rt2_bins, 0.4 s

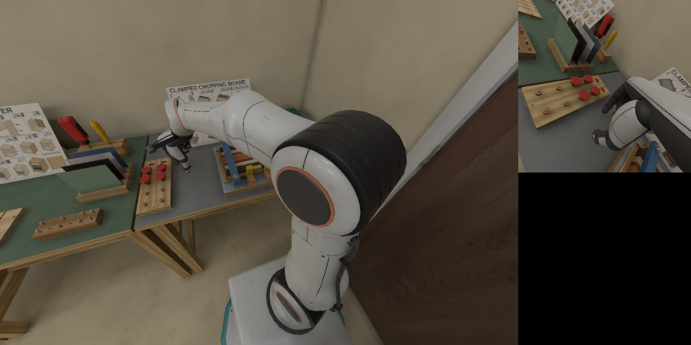R 584 262 114, 1 0 -100, 86 51 1, 28, tips 22 32 177, 22 99 178, 9 62 105, -14 57 93, -30 55 84. Base. Head -19 47. Camera 16 131 595, 65 -23 -73, -33 -94 0

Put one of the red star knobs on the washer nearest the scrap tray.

0 146 193 118 126 131 140 204 128 126 129 127 132 129 128 128 129 128 128 129 128 128 128 128 128 128 128 128
